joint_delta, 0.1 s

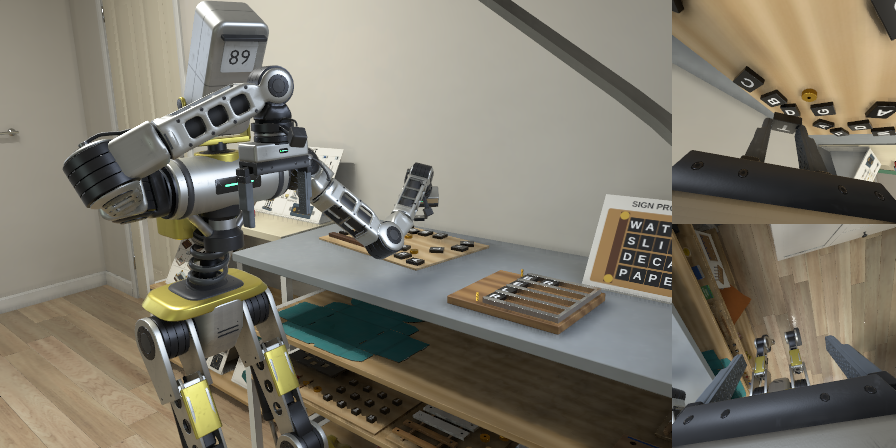R joints 108 33 -73 101 -69 112 -106, 386 -120 307, 0 0 -100, 0 -100 0, 110. L joints 32 32 86 93 -51 -82 -160, 28 752 89, -43 52 -74, -77 -64 -1, 33. Torso joints 400. Base. Camera 1125 -717 519, -69 68 -24, 71 70 -4

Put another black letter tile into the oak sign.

R500500501500500500500500 L526418429566488476497490 B500500500
